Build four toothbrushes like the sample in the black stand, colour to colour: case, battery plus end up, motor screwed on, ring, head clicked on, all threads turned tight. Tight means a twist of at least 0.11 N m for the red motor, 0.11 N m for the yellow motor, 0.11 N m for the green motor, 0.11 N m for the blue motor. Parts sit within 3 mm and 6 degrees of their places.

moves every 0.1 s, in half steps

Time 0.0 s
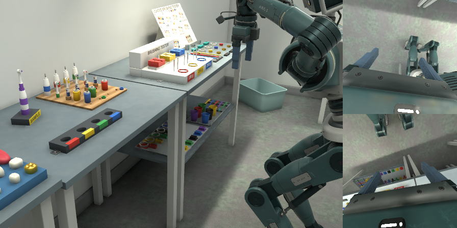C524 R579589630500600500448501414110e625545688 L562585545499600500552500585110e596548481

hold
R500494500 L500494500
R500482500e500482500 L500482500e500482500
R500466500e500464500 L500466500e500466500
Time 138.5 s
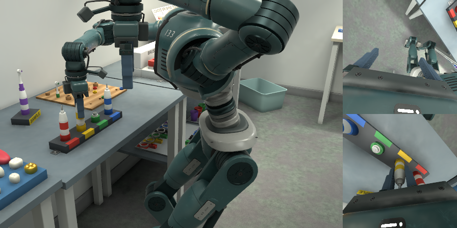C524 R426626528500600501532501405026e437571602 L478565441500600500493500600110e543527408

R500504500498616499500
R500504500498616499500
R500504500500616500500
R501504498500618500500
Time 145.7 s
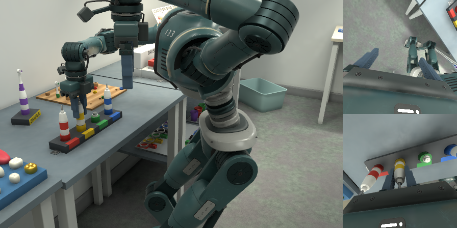C524 R426626528500600500557500582026e438580602 L478565441500600499493500600110e543527408

R499504502500616500500
R499504502500606500500
R499504502501590498500
R500504500501554498500
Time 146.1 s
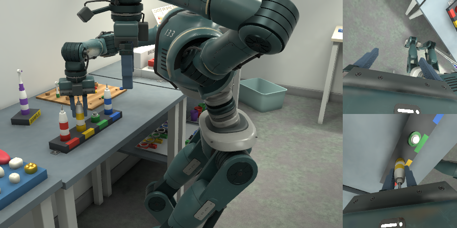C524 R425626528500600500598500519026e439583601 L478565441500600500493500600110e543527408

hold
R500504500500502500500
hold
R499504502500494500510
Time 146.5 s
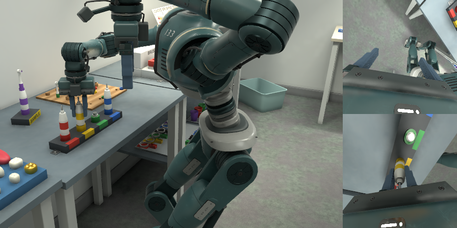C524 R425626528500600500599500510026e439583601 L478565441500600499493500600110e543527408

R499504502500466500500
R500502500500432500500
R500498500500408500500
R500498500500396500500
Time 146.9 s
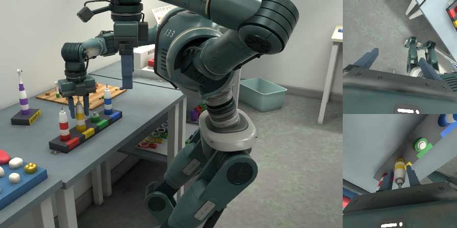C524 R425627528500600500581500559036e439581601 L478565441500600499493500600110e543527408

R500500500500392500500
R500500500500390500500
R500500500500390500500
R500500500500390500500
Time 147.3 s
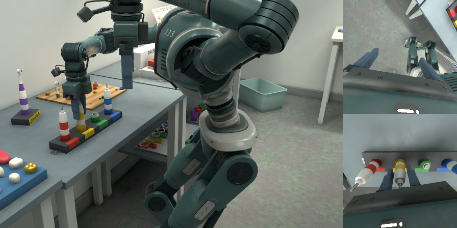C524 R425627528500600500513499599036e438579601 L478565441500600499493501600110e543527408

R500500500500390500500
R500500500500390500500
R500500500500390500500
R500500500500390500500
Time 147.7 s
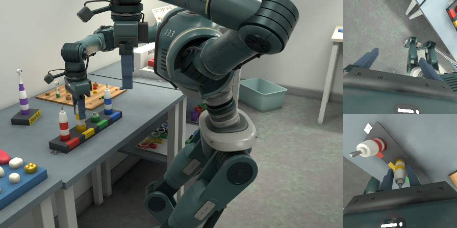C524 R425627528500600501436500577036e438577602 L478565441500600499493501600110e543527408

R500498500500390500500
R500498500500390500500
R500500500500390500500
R500502500500390500500
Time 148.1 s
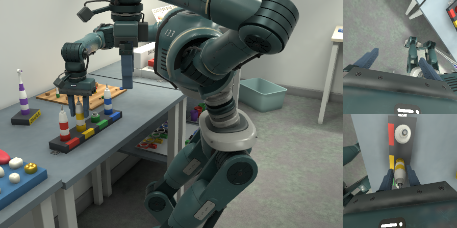C524 R425627528500600501401500517036e437574602 L478565441500600499493501600110e543527408

R500500500498388499500
R500498500498390499500
R500500500500390500500
R500500500500390500500
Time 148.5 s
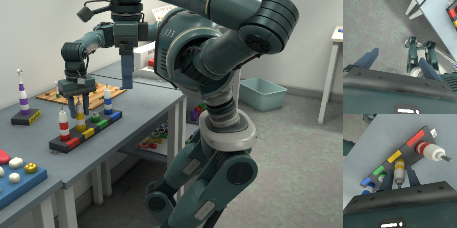C524 R425627528500600500427500432036e437573602 L478565441500600499493500600110e543527408

R500500500500390500500
R499500502500392500500
R500500500500400500500
R500500500500422500486
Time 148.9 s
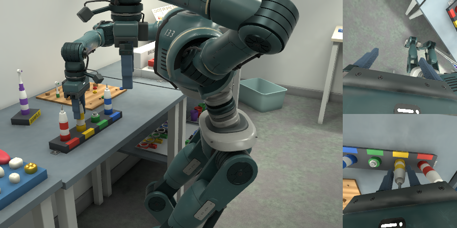C524 R425627528500600500494500400036e437572602 L478565441500600499493500600110e543527408

R500500500500488500500
R500500500500556500500
R500500500500598500500
R500502500500614500500
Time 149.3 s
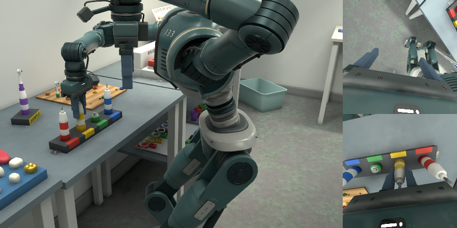C524 R425627528500600500462500407026e437572602 L478565441500600499493500600110e543527408

R500502500500618500500
R500502500500620500500
R500502500500622500500
R500502500500622500500
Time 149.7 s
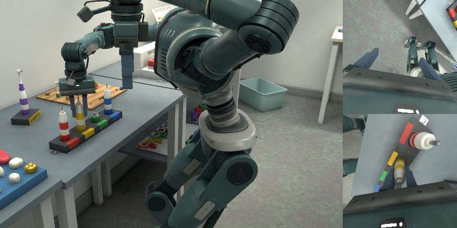C524 R425627528500600500402500481026e437574602 L478565441500600499493500600110e543527408

R498502499500620500500
R498502499500620500500
R498502499500622500500
R500502500499622502500
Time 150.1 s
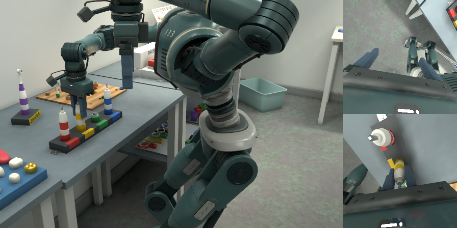C524 R425627528500600501424500565026e438576602 L478565441500600499493500600110e543527408

R500504500499620502500
R498502499500620500500
R498502499500622500500
R498502499500622500500
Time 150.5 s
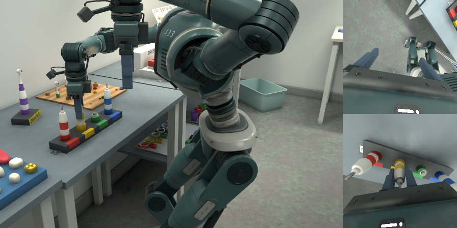C524 R426627528500600501503499600026e438578601 L478565441500600499493500600110e543527408

R500504500499620502500
R500504500500620500500e502506501
R498502499500622500500
R500504500500620500500
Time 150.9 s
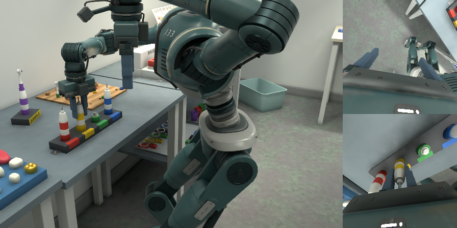C524 R425627528500600501580499561026e438580601 L478565441500600499493501600110e543527408

R500504500500608500500
R500504500500590500500
R500502500500554500500
R500502500500520500500
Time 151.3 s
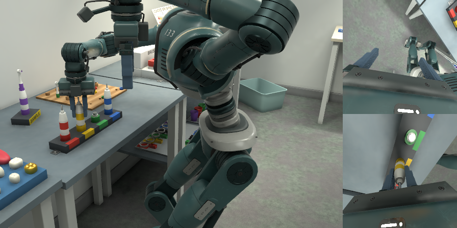C524 R425627528500600500599500511026e439582601 L478565441500600499493500600110e543527408

hold
hold
R500502500500462500510
R500502500500422500500
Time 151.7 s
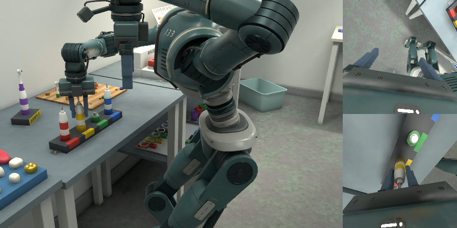C524 R425627528500600501596500529034e439582601 L478565441500600499493500600110e543527408

R499502502500398500500
R500500500500386500500
R500500500500382500500
R500498500500380500500
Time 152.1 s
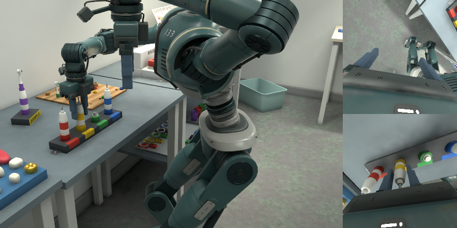C524 R425627528500600501552500585036e438579601 L478565441500600499493500600110e543527408

R500500500500380500500
R500498500500380500500
R500498500500380500500
R500500500500380500500
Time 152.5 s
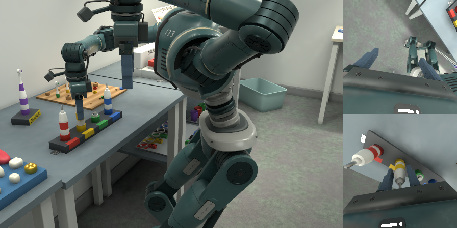C524 R426627528500600501457499590036e438577602 L478565441500600499493500600110e543527408

R500500500500380500500
R498500499500380500500
R500500500500380500500
R500500500500380500500
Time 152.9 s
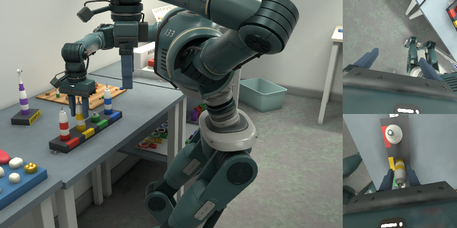C524 R425627528500600501403500523036e437575602 L478565441500600499493500600110e543527408

R500498500500380500500
R500498500500380500500
R500500500500380500500
R500500500501380498500
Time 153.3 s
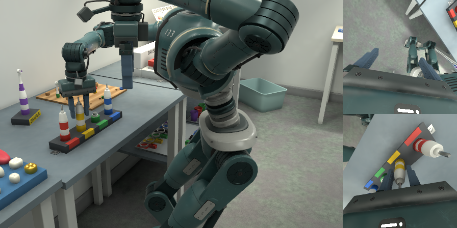C524 R425627528500600500421500439036e437573602 L478565441500600499493501600110e543527408

R500500500501380498500
R500500500500380500500
R500500500500392500500
R500500500500416500484
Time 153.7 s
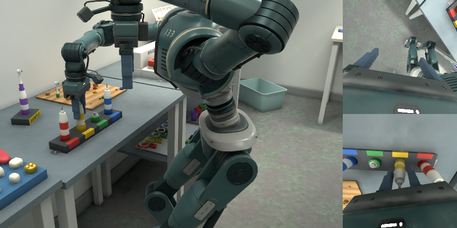C524 R425627528500600501491501400036e437571602 L478565441500600499493501600110e543527408

R500500500500482500500
R500500500500552500500
R500500500500596500500
R500502500500614500500
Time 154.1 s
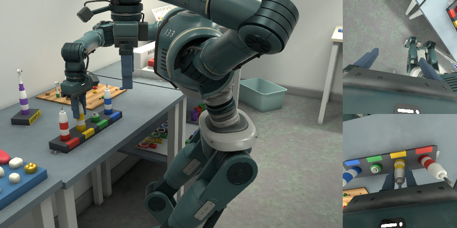C524 R425627528500600501462501408025e437572602 L478565441500600499493500600110e543527408

R500502500500620500500
R500502500500620500500
R500502500500620500500
R500502500500620500500
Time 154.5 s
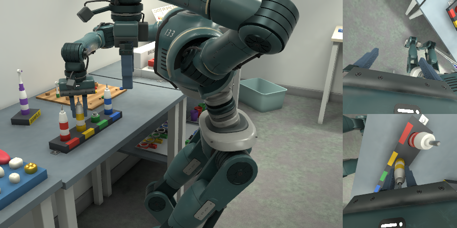C524 R425627528500600501404500471025e437573602 L478565441500600499493500600110e543527408

R500502500499620502500
R500502500499620502500
R498502499498620499500
R498502499498620499500
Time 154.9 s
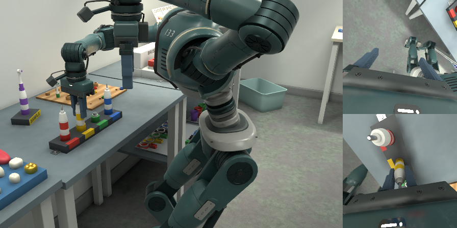C524 R425627528501600501424500565025e438576602 L478565441500600499493500600110e543527408

R498502499500620500500
R498502499499620502500
R498502499499620502500
R498502499500620500500
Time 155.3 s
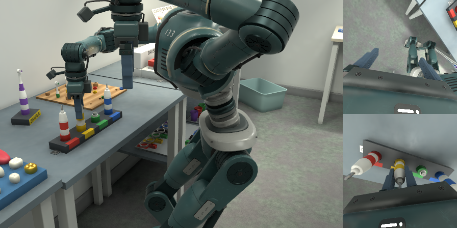C524 R426627528500600501491500600025e438578602 L478565441500600499493500600110e543527408

R498502499500620500500
R498502499499620502500
R500502500499622502500
R500502500500620500500
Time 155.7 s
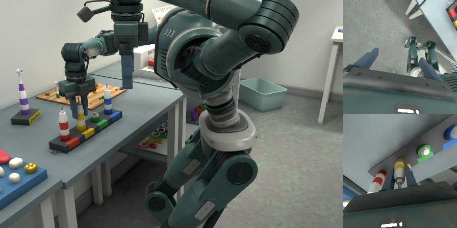C524 R426627528500600500578500562027e439581601 L478565441500600499493500600110e543527408

R499502502500610500500
R499502502500594500500
R500502500500558500500
hold
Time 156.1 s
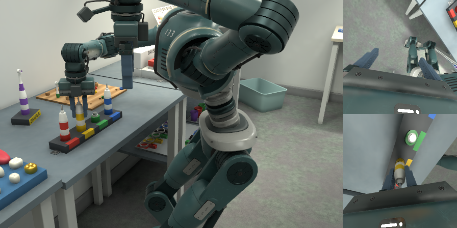C524 R425627528500600500599500513026e439583601 L478565441500600499493500600110e543527408

R500502500500506500500
hold
R500502500500502500510
hold
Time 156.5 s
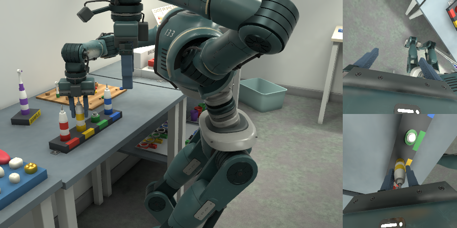C524 R425627528500600500599500512035e439583601 L478565441500600499493500600110e543527408

hold
hold
R500496500
R500484500
R500468500
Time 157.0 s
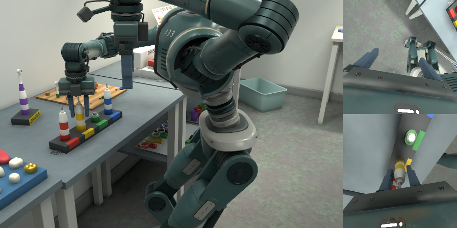C524 R425627528500600500599500511036e439583601 L478565441500600499493500600110e543527408

R500456500
R500448500e493468497
R501448498e491454498
R501448498e492444501
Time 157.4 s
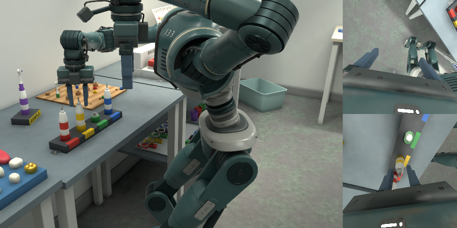C524 R425616528500600500599500511036e437576601 L478565441500600499493500600110e543527408

R500458500e494450501
R499468502e497466497
R500482500e498482499
hold
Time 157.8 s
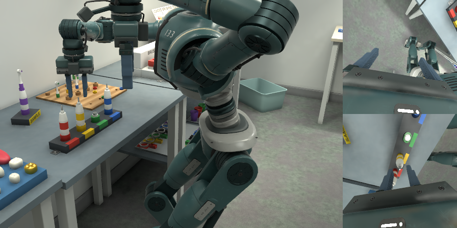C524 R425609528500600500599500511036e437568601 L478565441500600499493501600110e543528408

hold
hold
hold
R498502499e501476506
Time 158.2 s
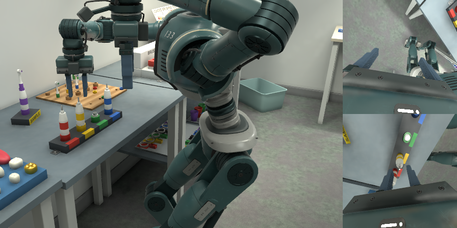C524 R426608528500600500599500511036e437568601 L478565441500600499493501600110e543528408

Re502448507
Re504436508
R500500500e505442504
Re507440501
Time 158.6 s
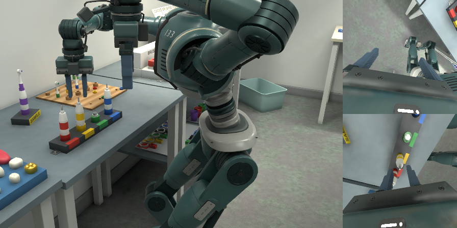C524 R425609528500600500599500511036e437556602 L478565441500600499493501600110e543528408

R500498500e507450498
Re506470499
hold
hold
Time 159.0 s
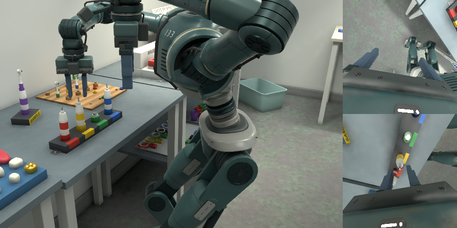C524 R425609528500600500599500511036e438549602 L478565441500600499493500600110e543528408

R494496521500492500500
R488492544500484500500
R480490572500472500500
R475494591500462500500
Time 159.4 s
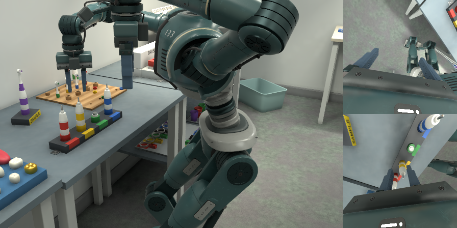C524 R422607539500600500596500527036e440549610 L478565441500600500493500600110e543528408

R469496601500456500500
R470498604500452500500
R471498603502446501500
R471498603502442501500
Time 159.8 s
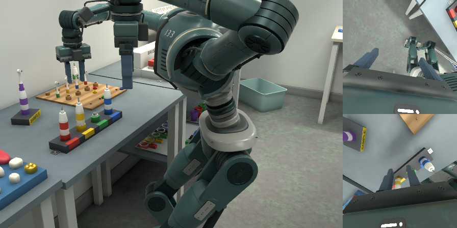C524 R416607562500600500580500560036e448552627 L478565441500600500493500600110e543528408

R471500603503440500500
R469500601500438500505
R469500601500436500500
R471500603502434501500
